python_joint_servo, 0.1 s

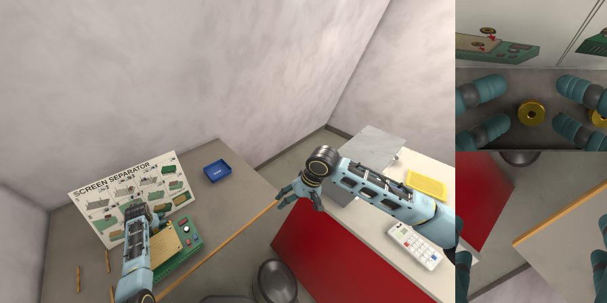R joints 47 61 -56 116 70 -94 -42, 418 -258 255, 0 0 -100, 0 100 0, 112, tips 19 -66 131, 19 66 131, -19 66 131, -19 -66 131. L joints 4 -8 27 83 -11 -74 101, 417 352 5, 12 9 -99, 58 -81 0, 34, tips 18 25 110, 19 -25 109, -19 -25 110, -19 25 109. Torso joints 920. Base. Head 0 43. Camera 136 -1 776, 73 0 -68, 0 -100 0
right.servo_j([0.815, 1.067, -0.973, 2.022, 1.226, -1.637, -0.736])
right.gripper.move(0.112)
right.move_thumb(0.019, -0.066, 0.131)
right.move_index(0.019, 0.066, 0.131)
right.move_middle(-0.019, 0.066, 0.131)
right.move_ring(-0.019, -0.066, 0.131)
left.servo_j([0.077, -0.145, 0.469, 1.442, -0.194, -1.294, 1.756])
left.gripper.move(0.034)
left.move_thumb(0.018, 0.025, 0.110)
left.move_index(0.019, -0.025, 0.109)
left.move_middle(-0.019, -0.025, 0.110)
left.move_ring(-0.019, 0.025, 0.109)
torso.move(0.920)
base.move(0.000, 0.000, 0.000)
head.move(0.000, 0.751)

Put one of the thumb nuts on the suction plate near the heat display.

left.servo_j([0.086, -0.140, 0.470, 1.420, -0.194, -1.283, 1.758])
left.move_thumb(0.018, 0.026, 0.110)
left.move_middle(-0.019, -0.025, 0.109)
left.move_ring(-0.019, 0.026, 0.109)
